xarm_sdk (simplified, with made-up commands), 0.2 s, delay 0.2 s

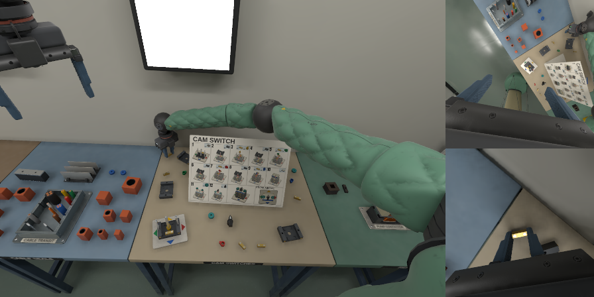R 1002 -255 898, 0 0 -100, 8 -100 0, 29. L 735 92 1467, 0 0 -100, 0 -100 0, 110. Base. Camera 274 112 1681, 49 -54 -69, -70 -71 5
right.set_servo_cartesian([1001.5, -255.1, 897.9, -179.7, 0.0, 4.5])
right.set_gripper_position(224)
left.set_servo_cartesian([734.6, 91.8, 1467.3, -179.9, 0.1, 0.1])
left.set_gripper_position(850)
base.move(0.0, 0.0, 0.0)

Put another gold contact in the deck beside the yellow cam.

right.set_servo_cartesian([981.2, -241.5, 931.7, -180.1, 0.3, 2.5])
right.set_gripper_position(186)
left.set_servo_cartesian([734.8, 91.8, 1467.3, -179.9, 0.1, 0.1])
